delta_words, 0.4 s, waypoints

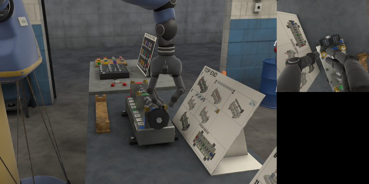R 95 328 873, 1 100 1, -98 0 21, 18, tips 0 -21 177, 15 19 178, -15 19 178. Base. Camera 513, -1 31 95, 100 2 0

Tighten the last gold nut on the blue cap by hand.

R left 1 away 3 ccw 46 open 1t500500500i500500500m500500500 B500500500
